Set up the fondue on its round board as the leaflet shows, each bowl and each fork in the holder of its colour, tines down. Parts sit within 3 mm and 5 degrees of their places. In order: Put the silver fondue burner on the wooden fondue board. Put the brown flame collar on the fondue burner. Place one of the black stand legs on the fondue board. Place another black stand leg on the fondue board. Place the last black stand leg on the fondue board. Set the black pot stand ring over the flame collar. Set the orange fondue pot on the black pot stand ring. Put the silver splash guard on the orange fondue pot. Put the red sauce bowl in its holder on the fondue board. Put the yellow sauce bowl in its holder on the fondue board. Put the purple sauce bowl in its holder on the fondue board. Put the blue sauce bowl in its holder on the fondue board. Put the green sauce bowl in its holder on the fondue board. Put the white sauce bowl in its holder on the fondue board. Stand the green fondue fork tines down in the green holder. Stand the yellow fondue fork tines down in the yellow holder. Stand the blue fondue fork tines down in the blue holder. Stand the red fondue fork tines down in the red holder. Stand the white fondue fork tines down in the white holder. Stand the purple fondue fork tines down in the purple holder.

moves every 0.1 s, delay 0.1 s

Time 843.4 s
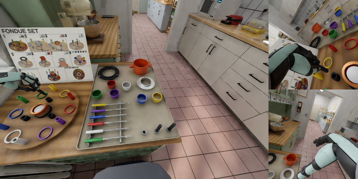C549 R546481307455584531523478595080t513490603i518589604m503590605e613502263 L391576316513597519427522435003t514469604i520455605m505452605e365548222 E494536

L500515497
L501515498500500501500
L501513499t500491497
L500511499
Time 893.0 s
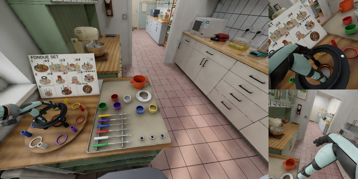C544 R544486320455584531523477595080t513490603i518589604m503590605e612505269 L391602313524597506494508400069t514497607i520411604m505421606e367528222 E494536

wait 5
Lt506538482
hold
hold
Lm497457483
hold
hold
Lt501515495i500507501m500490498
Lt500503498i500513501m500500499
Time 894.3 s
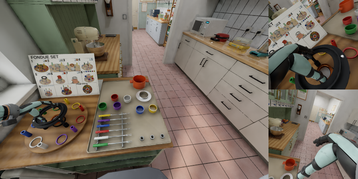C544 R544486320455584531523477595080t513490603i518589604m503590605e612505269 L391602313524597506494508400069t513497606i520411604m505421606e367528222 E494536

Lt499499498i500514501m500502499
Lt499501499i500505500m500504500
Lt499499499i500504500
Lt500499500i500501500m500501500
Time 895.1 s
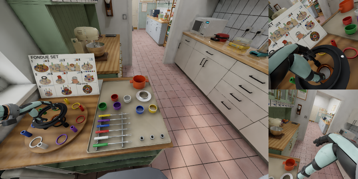C544 R544486320455584531523477595080t513490603i518589604m503590605e612505269 L391602313524597506494508400033t514479604i519435605m505434604e367528222 E494536

hold
L501498499500501500500
hold
L500498499
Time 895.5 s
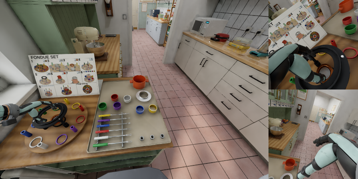C544 R544486320455584531523477595080t513490603i518589604m503590605e612505269 L391602313524597506493508401055t513494605i520427605m505427605e367528222 E494536

L500493499
L500481499
L505471502500499500500
L516468511500499498500
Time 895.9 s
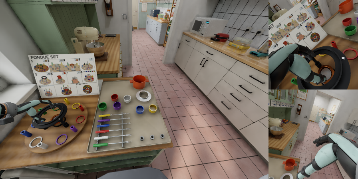C544 R544486320455584531523477595080t513490603i518589604m503590605e612505269 L391596313524597506494508400056t513495605i520427605m505427605e368526221 E494536

L526472520500499497500t500497500i500504500m500505500
L533483527500499497500t500496500i500505500
L537492531501498497500m500505500e496519534
L539497532501498496500t500496500i500504500m500504500
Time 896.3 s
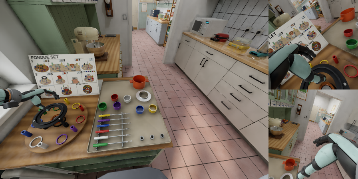C544 R544486320455584531523477595080t513490603i518589604m503590605e612505270 L403587323528596506496507400050t513493605i520431605m505431605e366532231 E494536

L540499531501498496500
L540500530501498496500t500496500
L540502530501498496500t500496499i499503499m500503499
L540504531501498496500t499500500i500501500m501500500
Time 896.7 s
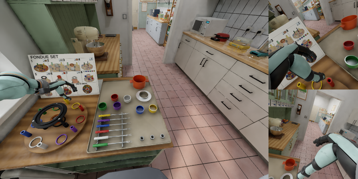C544 R544486319455584531523477595080t513490603i518589604m503590605e612505269 L421587337533594507499508400043t513489605i520434605m505434605e369541250 E494536

L538505530501499496500t499499500
L536506528500499497500m500499500
L531505524500498497500t500499500
L523503517
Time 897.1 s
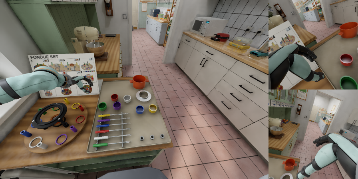C544 R544486319455584531523477595080t513490603i518589604m503590605e612505269 L437590351538592507502507400041t512488605i520434605m506434605e376548266 E494536

L514502510501499499500
hold
hold
hold
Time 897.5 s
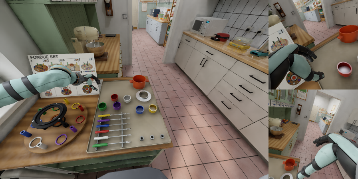C544 R544486319455584531523477595080t513490603i518589604m503590605e612505269 L442591355539592508503508400041t513487605i520434605m505434605e379550270 E494536

L500499499
hold
hold
L501499499
hold
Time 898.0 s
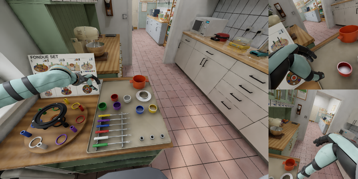C544 R544486319455584531523477595080t513490603i518589604m503590605e612505269 L442591355539592509503508400041t513487605i520434605m505434605e379550270 E494536

hold
L500499499
R500503500499500500500e499504503 L500503500e500506502
R500512501e499513505 L500512500e499518503
R500520502e499522508 L500521500e498530504
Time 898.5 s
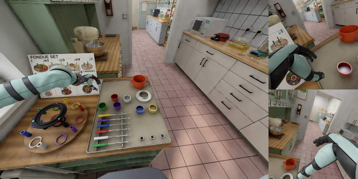C544 R544486319455584531523478595080t513490603i518589604m503590605e612506269 L443591355539592509503508400041t513487605i520434605m505434605e379552270 E494536

R499524502e500526508 L500525500e497535504
R499525501e501526507 L500526500500500500500e497535504
R500521498e500524507 L500521499e497531504
R501517496e499522507 L500516498e497528504
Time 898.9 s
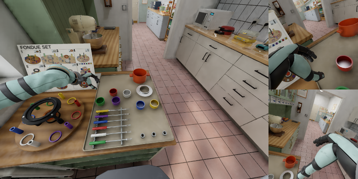C547 R545486314455584530523478595080t513490603i518589604m503590605e613506266 L443592349539592508503507400041t513487605i520434605m505434605e378555265 E494536

R501515495e498521508 L500514497e496527504
R500509494e496518509 L500508498e496523504
R500501495 L500499499e498513503
R500497497 L500496499501500500500
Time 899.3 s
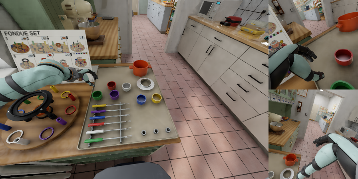C550 R546481307455584531523478595080t513490603i518589604m503590605e612502263 L444587342539592508503508400041t513487605i520434605m505434605e377553260 E494536

R500497496501500500500
L501499497
hold
R500500504t500503501i500497501m500497500 L503499502
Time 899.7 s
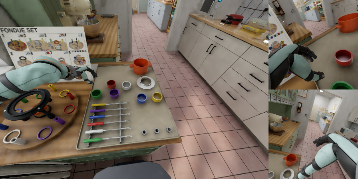C550 R546480306455583531523477595080t513490603i518589604m503590605e613502263 L444586342539592509503509400041t513487605i520434605m505434605e377553261 E494536

R497501513499498499500t500509501i500491501m500491500 L512496511500500498500
R495505523498497499500t500512501i500489501m500488500 L523493519500499497500
R494516532498497498500t500512500i500488500m500488500 L532491526500498497500
R493528536498497498500t500511500i500489500m500488500 L538489530500498497500
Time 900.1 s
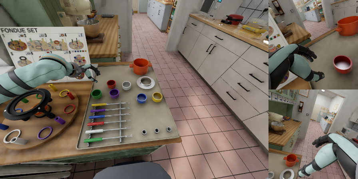C550 R544483314455585528520479596068t513499605i518579606m503580605e611503267 L451584349542590509504508400041t513487605i520434605m505434605e384555270 E494536

R493533536498497498500t500511500i500489500m500488500 L540488531501498496500
R493535534499497498500t500506500i500497500m500498500 L541489532501498496500
R493536533499497498500t501518498i500490499m500495499 L540491531501498496500
R493536533499497498500t500503500i500497500m500497500 L540492531501498496500
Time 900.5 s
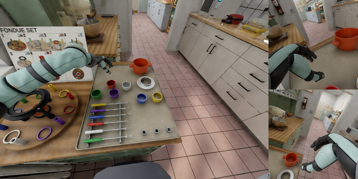C550 R541498330457587523514481597047t513510605i518569606m503570605e611510273 L469580363547588509507507400041t513487605i520434605m505434605e401556284 E494536

R492536533498497498500t500509499i500492499m500494499 L540494532501498496500
R492537532498497498500t499495500i500501500m500498500 L540498532501497496500
R493538531499497499500t500496500 L537504530501497496500
R493539531499497499500 L532509525502498497500
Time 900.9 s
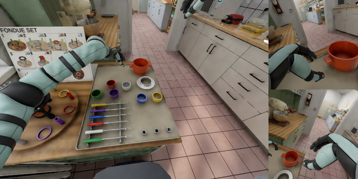C550 R538515345459589518509484598035t513516604i518563605m503566605e609517280 L487578378552585511510506401041t513487605i520434605m505434605e423555293 E494536

R493538531499498498500 L520512515
R492539530499498498500i500501500 L509512507501499499500
R491539529499497498500 L502507502
R491539529499497498500e488519517
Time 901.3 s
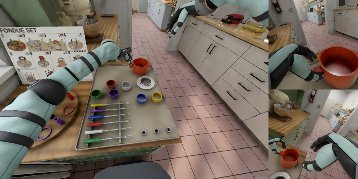C550 R535533359461591514504487599040t513513604i518566605m503566605e605526288 L495584384554584512512506401041t513487605i520434605m505434605e432557294 E494536

R492540529499498498500
R494541528499498498500
R494542527499498499500
R493542526499498499500
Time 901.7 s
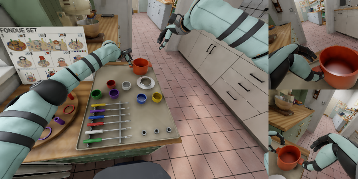C550 R532552372463592509499490599041t513513604i518566605m503566605e599535295 L495584384554584512512507401041t513487605i520434605m505434605e432557294 E494536

R493542525499498499500
R494542523499498498500
R495541518
R495538514500499499500
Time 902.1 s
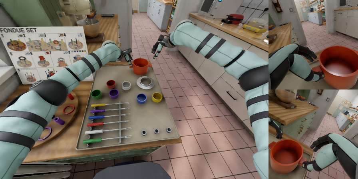C550 R530572383465593506496492600041t513513604i518566605m503566605e592545300 L495584384554584512512507401041t513487605i520434605m505434605e432557294 E494536

R497529508
R499518502
R499508499
hold
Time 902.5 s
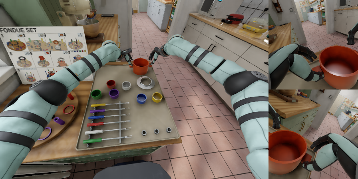C550 R529584387465594505495493600041t513513604i518566605m503566605e590550301 L495584384554584512512507401041t513487605i520434605m505434605e432557294 E494536

hold
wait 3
R498497499 L499498497
hold
hold
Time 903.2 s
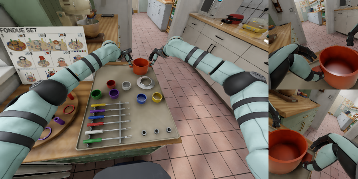C550 R529584387465594505495492600041t513513604i518566605m503566605e589550301 L495584384554584512512507401041t513487605i520434605m505434605e431557294 E494536

R500499499 L499499498
R500508500500499500500 L498508497501499500500
R499517500501498500500 L498518497501498500500
R499518499 L498520498
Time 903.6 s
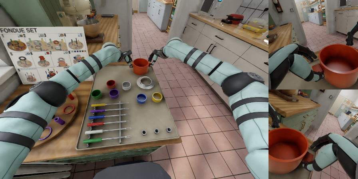C550 R529588388465594505493492599041t513513604i518566605m503566605e589552301 L494589384553583514514508401041t513487605i520434605m505434605e431560294 E494536

R500515499t500503500i500497500m500498500 L499516498500499500500t500497500i500503500m500502500
R499508498t500505500i500495500m500496500 L499508498t500495500i500505500m500505500
R499501498 L499501498t500495500i500505500
Rt500504500i500495500m500496500 Lt500495500i500506500m500504500
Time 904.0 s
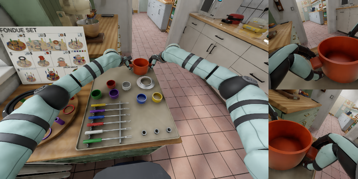C550 R529593388465594506493492599034t513516604i518562605m503563605e589555301 L494593384553584514514507401033t513484605i520438605m505438605e431562293 E494536

Rt500504500i500496500m500496500 Lt500495500i500506500m500504500
Ri500501500m500496500 Li500501500m500504500
Rt500503500i500501500m500496500 Lt500495500m500504501
Rt500503500m500496500 Lt500495500m500504501
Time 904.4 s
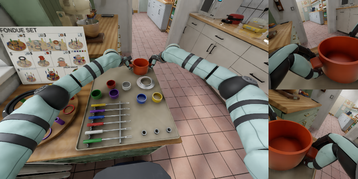C550 R529593388465594506493492599027t513520604i518561605m504559605e589555301 L494594384553584514514507401026t513479605i520440606m505442605e431562293 E494536

Rt500504500m500496500 Lt500500499m500505500
Rm500496500 Lt500501500m500506500
Rt500499500m500501500 Lm500506500
Rt500503500i500497500m500500499 Lm500506500
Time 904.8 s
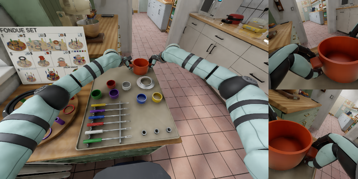C550 R529593388465594506493492599024t513521604i518562605m504555605e589555301 L494594384553584514515507401024t512480605i520440606m505448606e431562293 E494536

Rt500503499m500501500 Lm500506500
Rt500504499m500499500 Lm500506500
R500496498t500504499i500497499m500498500 L499497498t501497499i500502499m500501499
R499491498 L499491498t501493498i499504499m500502498
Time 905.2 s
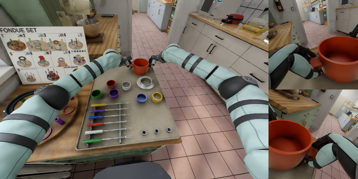C550 R529593387465594506493492599023t513522604i518560605m503556605e589555301 L494593384553584514514507401021t512480605i520440605m505453606e431562293 E494536

R497483497t500504499i500496499e496490502 L497483496t501493499e497491501
R489473490500501500500t500506499 L488473491501502500500e485488500
R479467482500503500500t501507499i500495500 L479468486500503500500t501494499e475489497
R472468477500504500500i500495499m500498499 L470468482500504500500t501493499m500503499e469491494
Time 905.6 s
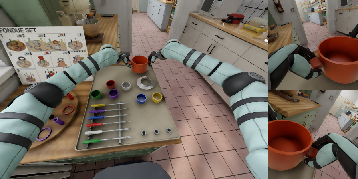C550 R524584384465594506496492600022t513523604i518560605m503556605e589548301 L490584381553584513513508401020t512478605i520441605m505452605e423558292 E494536

R467471475500504500500t501508498i500494499 L465472480500505500500t501492498i500504499e465493491
R464476473500505500500i500493498m500497499 L463476479500506499500t501492498m500504498e465494488
R463480472500505500500t501509498 L462480479499506499500t501491498i500505499
R463480472500505500500 L461481479499506500500
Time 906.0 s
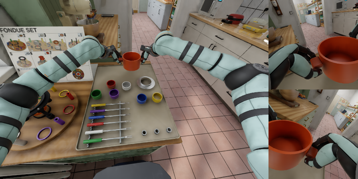C550 R509574373466593509503491600021t513523604i518559605m503555605e585542303 L474575373555583509505508400019t512478604i520441605m505453605e407555287 E494536

R462483471499505500500 L461483478500506500500
R462483471500506500500 L461483478500506500500
R462484471500506500500 L462484478499506500500
R463485472500505500500 L463485479499506500500
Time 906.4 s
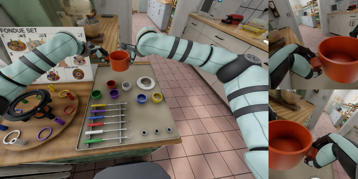C550 R492568361467594512512492599021t513523604i518559605m503554605e574537306 L458569364555583505496508400018t512478604i520441605m505453605e393553278 E494536

R465487473500505500500 L465487480500506500500
R473490478500504500500 L472489484500505500500
R482492485500502500500 L481492488499504500500
R492494492 L491495494
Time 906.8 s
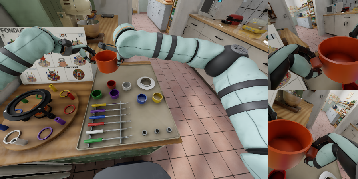C550 R480564353468594514518491598021t513523604i518559605m503554605e563532307 L445565357555583501489508401018t512478604i520441605m505453605e386552271 E494536

hold
hold
L501496498
hold
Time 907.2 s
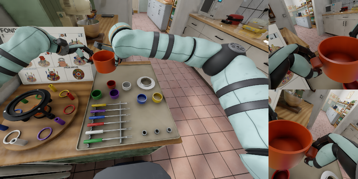C550 R479564352468594514518492598021t513523604i518560605m503554605e562532307 L444565357555583500489507401018t512478604i520441605m505453605e385552270 E494536

hold
R503497498 L501497498
Lm500502499
hold
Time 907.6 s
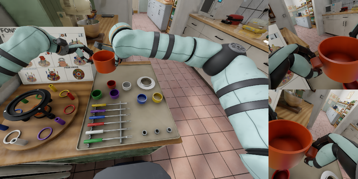C550 R479564352468594514518492598021t513523604i518560605m503554605e563532307 L445565357555583500489507401018t513478604i520441605m505453605e385552270 E494536

hold
hold
B498502504
B492509517
B483517534
